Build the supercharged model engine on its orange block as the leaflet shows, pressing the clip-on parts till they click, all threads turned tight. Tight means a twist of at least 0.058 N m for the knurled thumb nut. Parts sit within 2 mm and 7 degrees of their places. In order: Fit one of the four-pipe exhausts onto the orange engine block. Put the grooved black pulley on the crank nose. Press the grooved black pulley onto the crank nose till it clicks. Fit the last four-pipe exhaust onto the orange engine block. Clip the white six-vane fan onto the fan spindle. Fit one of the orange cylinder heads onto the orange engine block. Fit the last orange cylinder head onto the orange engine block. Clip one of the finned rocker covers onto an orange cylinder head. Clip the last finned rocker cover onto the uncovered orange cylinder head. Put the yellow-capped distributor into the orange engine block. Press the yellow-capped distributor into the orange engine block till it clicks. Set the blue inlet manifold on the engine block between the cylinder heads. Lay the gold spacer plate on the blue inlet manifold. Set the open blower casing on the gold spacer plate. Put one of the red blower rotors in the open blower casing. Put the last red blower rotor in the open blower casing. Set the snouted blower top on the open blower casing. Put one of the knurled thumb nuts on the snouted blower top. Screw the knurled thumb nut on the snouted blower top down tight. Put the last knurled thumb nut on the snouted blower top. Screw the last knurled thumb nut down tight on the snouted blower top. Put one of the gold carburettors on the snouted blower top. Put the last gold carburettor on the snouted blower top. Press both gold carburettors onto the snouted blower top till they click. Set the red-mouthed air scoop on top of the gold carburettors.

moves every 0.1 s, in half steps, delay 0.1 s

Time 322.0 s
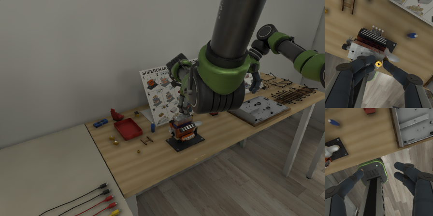C530 R587604464500600500595500530065t500458645i512540646m488540646e624556385 L524621453500600501564499577016t500517646i512485646m488484647e526550355

L501500498t500494500i500503501m500506500
L502504501
L501504502t500494500i500504501m500506500
L501504502t500500499i500505500m500506499
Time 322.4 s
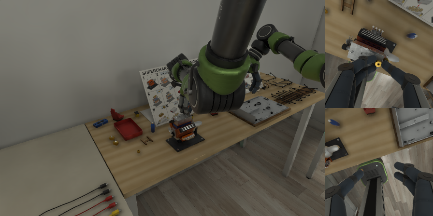C530 R587604464500600500595500530065t500458645i512540646m488540646e624556385 L525621454500600501564499577008t500513646i512487647m488489647e526550355

L500502500499520502500i500505500m500501500
L501502496498560501500i500506500
L503502497498600501500t500499500i500501500m500501500
L503500497498630499500t500495499i500502499m500504499
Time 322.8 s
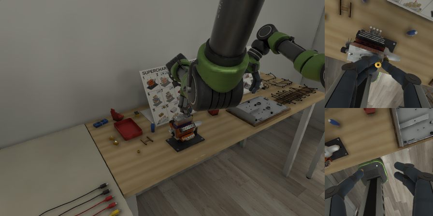C530 R587603464500600500595500530065t500458645i512540646m488540646e624556385 L525622453499600500574500567006t500514645i512492647m488490647e525549357

L503500497499642498500t500491497i500505497m500506497
L504500495499648498500t500490496i500507497m500506497
L502498494499648498500
L502498492499650498500t500491496
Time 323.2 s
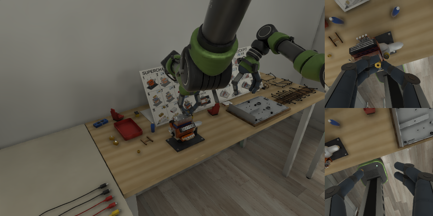C530 R587604464500600500595500530065t500458645i512540646m488540646e624556385 L525622453498600500600502500002t500512645i512493646m488493645e522543369

L500498492499650498500
L498498491497650497500m500506498
L498498487496650499500
L493498481499650502500
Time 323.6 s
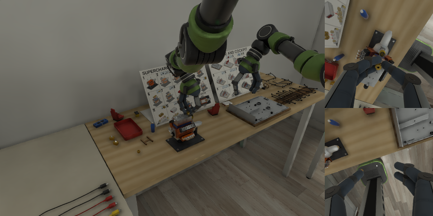C530 R588604465500600500596500530065t500458645i512540646m488540646e624556385 L526622455500600503571502430004t500514646i512497644m488489646e522533384

L488498478499650504500
L481498478497650503500
L482498482495650503500
L482498491494650505500
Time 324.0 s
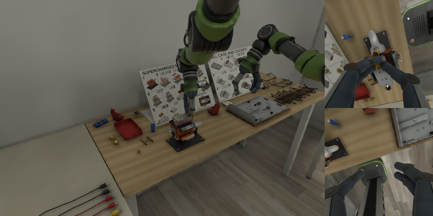C530 R588604464500600500595500530065t500458645i512540646m488540646e624556385 L526622453501600503500503400001t500511644i512498644m488488647e527527391

L488498497495650503500m500511496
L494498500496650505500i500501499
L494498500500648506500
L494498498507648506500
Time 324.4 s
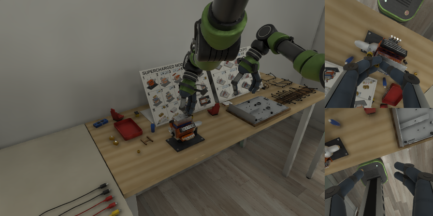C530 R587604464500600500595500530065t500458645i512540646m488540646e623556385 L524622452502600501430502429000t500509644i512498644m488491646e532531386

L494498498510648507500
L496498499514650510500
L498498499515650513500
L498498499516650515500
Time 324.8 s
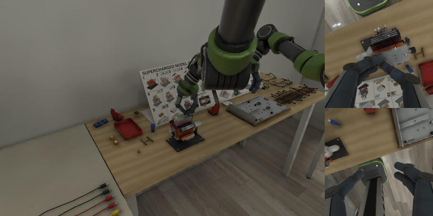C530 R587604464500600500595500530065t500458645i512540646m488540646e624556385 L523622453501600505400501499000t500510644i512498643m488491646e534543369

L501496498516648517500
L501496498517648520500
L502496499519642522500
L503496497517628522500
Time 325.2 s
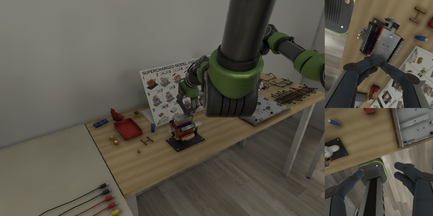C530 R587604464500600500595500530065t500458645i512540646m488540646e624556385 L524622453500599511429492570000t500510644i512499643m488491646e532551352

L503498497517614522500
L501496498514582517500
hold
L499498498507522506500
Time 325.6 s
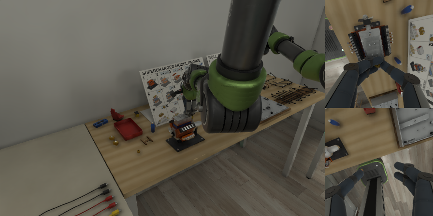C530 R587604464500600500595500530065t500458645i512540646m488540646e624556385 L524622454499598519479482596000t500511644i512499643m488491646e530554342

Lt500494498i500498502m500506498
Lt500496499i500497502m500505498
Lt500495498i500498501m500506498
hold
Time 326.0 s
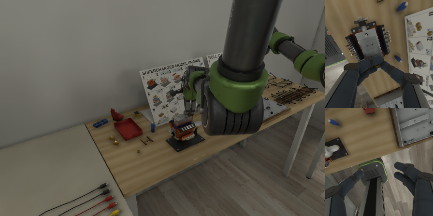C530 R588604464500600500595500530065t500458645i512540646m488540646e624556385 L524621454498598521485479597000t500510644i512499644m488491647e530554340

L499498498t500497498i500496501m500504498
L499496496500498500500t500502500i500490502m500499499
L500494494497476495500t500506501i500486503m500494500
L500492494495448488500t500507502i500485504m500494500
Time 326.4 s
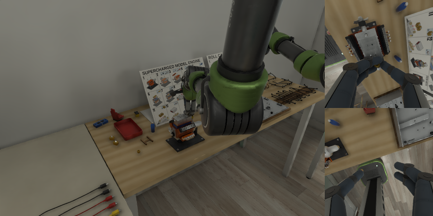C530 R587604464500600500595500530065t500458645i512540646m488540646e624556385 L524621454498598520485479597002t500511644i512497643m488488647e530554340

L501490496492418483500i500486503m500495500
L501492498489390480500m500497500
L499494502489372482500t500501500i500495501m500499500
L499496504488360484500i500501500
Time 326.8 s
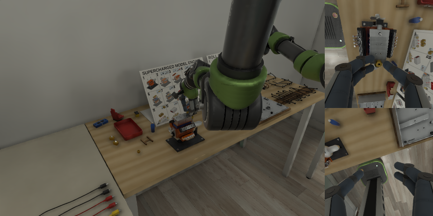C530 R587603464500600500595500530065t500458645i512540646m488540646e624556385 L524621452500599515445488583018t500517646i512482647m488483647e531553343

L497496503487354486500
L498494501487352488500
L498494499484352489500
L501494498483352493500
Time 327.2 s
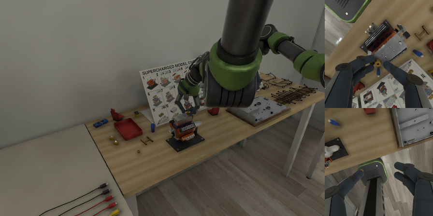C530 R587604464500600500595500530065t500458645i512540646m488540646e624556385 L524621453500600508402499522018t500518646i512483647m488483647e533549358

L499494498485352495500
L499494496487352496500
L500496494492352498500
L502496492496352499500t500498499
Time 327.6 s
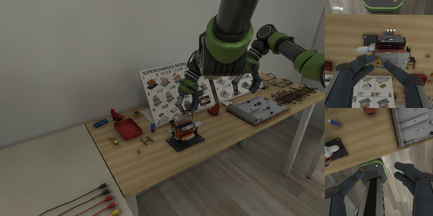C530 R587604464500600500595500530065t500458645i512540646m488540646e624556385 L524621453500600502416501446019t500519646i512483647m488483647e534538378

L502496492499352498500
L502496492501352496500
L500496494501352496500
L499498496499352498500
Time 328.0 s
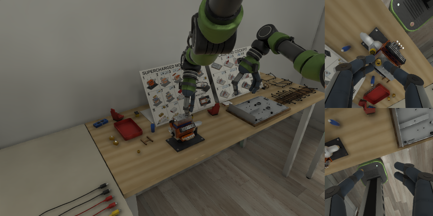C530 R587604464500600500595500530065t500458645i512540646m488540646e624556385 L524621453500600502478502402017t500517645i512483647m488483647e530528390

L501498496497352497500
L501498496497352497500t500501500
L501498496497352495500
L501498496499352496500
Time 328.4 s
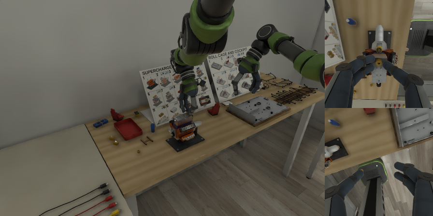C530 R587604464500600500595500530065t500458645i512540646m488540646e624556385 L524621453499600501553502415017t500518645i512483647m488483647e524528390

L501496496501352496500
L501496498501352498500
L502496499502352499500
L502498499502352499500
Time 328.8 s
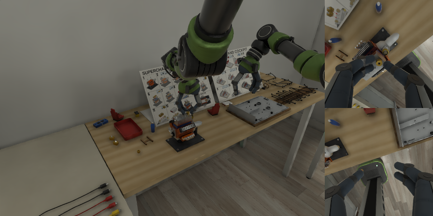C530 R587604464500600500595500530065t500458645i512540646m488540646e624556385 L524621453499600500597501477018t500518645i512483647m488482647e522538377

L503500497503350497500
L502502499505350497500m500502499
L502502499507364498500
L502502499507404498500m500504499
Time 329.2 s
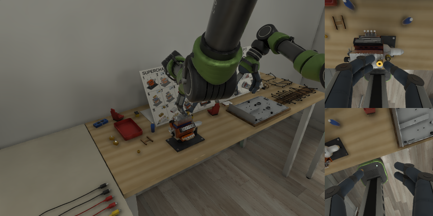C530 R587604464500600500595500530065t500458645i512540646m488540646e624556385 L524621453499600498585502553019t500518645i512483647m488481647e523547362

Lm500502500
hold
hold
hold
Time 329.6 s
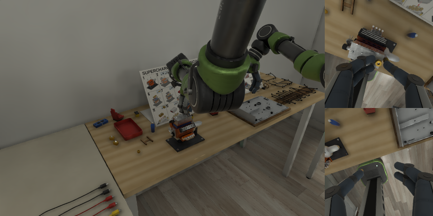C530 R587604464500600500595500530065t500458645i512540646m488540646e624556385 L525621453500600501564499577017t500518645i512485646m488484647e526550355

Li500498501
L501500498t500496501i500504501m500505500
L502504501t500496500
L501506502t500495500i500505500m500505500
Lt500495500i500505500m500505500
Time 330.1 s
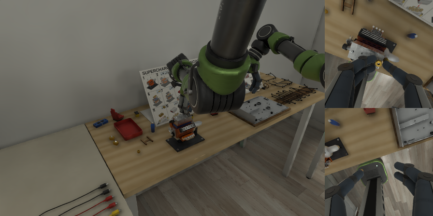C530 R587604464500600500595500530065t500458645i512540646m488540646e624556385 L524621453500600501563499577011t500515646i512488647m488487647e526550355

L502502501500512500500t500495500i500505500m500505500
L501500498498552501500t500497500i500505500m500501500
L503502497498594501500t500498499i500502499m500502499
L503502497498626501500t500494497i500504498m500504498
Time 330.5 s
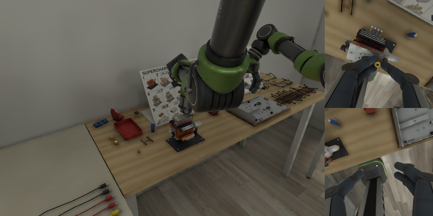C530 R587603464500600500595500530065t500458645i512540646m488540646e624556385 L525622454500600501568500573004t500512646i512492647m488490647e525549356

L504500495500640500500t500490495i500506497m500507497
L502500494501646498500t500490495i500507497
L502498494499648496500t500491496m500507497
L500498494499648498500m500506498
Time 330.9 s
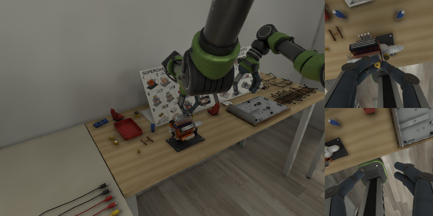C530 R587604464500600500595500530065t500458645i512540646m488540646e624556385 L525622454498600501599502514002t500511645i512493646m488491646e523544368

L500498494497648497500
L498498491497648497500
L497498489496650499500
L495500482499650502500
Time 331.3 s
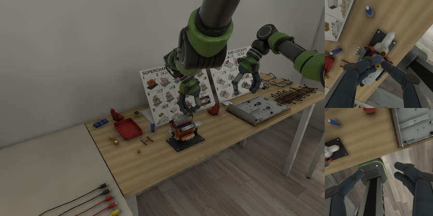C530 R588604464500600500595500530065t500458645i512540646m488540646e624556385 L525622454500600502580502440003t500513646i512498644m488489646e522533384

L490500478501652504500
L483498478499650504500
L477498481496650505500
L481498488494650505500
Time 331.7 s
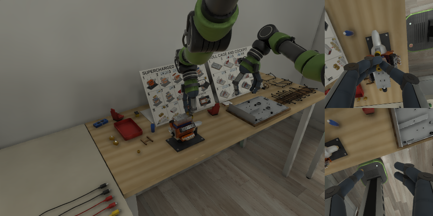C530 R588604465500600500595500530065t500458645i512540646m488540646e624556385 L527622454501600504514503401000t500510644i512498644m488489647e527527391

L483498495494650505500
L492498500496650505500m500511496
L494498500498648506500
L494498500505648506500
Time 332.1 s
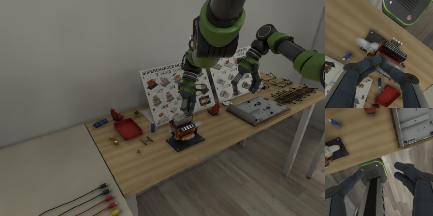C530 R587604464500600500595500530065t500458645i512540646m488540646e623556385 L524622452502600501440502420000t500509644i512498644m488489647e532531387

L496498501510648507500
L496498499514650508500
L499498498515650513500
L499498498516650515500
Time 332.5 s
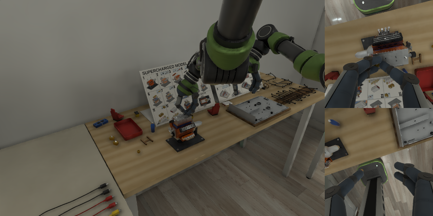C530 R587604464500600500595500530065t500458645i512540646m488540646e624556385 L523622453502600503401502485000t500509644i512497644m488493646e534543370

L501498498518650518500
L501496496517648520500
L504494495519644522500
L502496494517632522500
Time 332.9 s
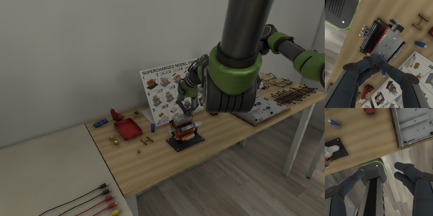C530 R587604465500600500595500530065t500458645i512540646m488540646e624556385 L523622454500599510420494560000t500509644i512496645m488497644e532551352

L504498495517618522500
L501498496513590518500
L499496496511556512500
L499496496
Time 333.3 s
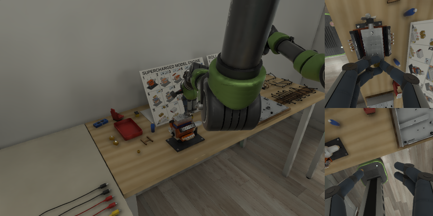C530 R587604464500600500595500530065t500458645i512540646m488540646e624556385 L524622454499598518474483595000t500510644i512494645m488502642e530554342

hold
hold
hold
Lt500493497i500505498m500496502
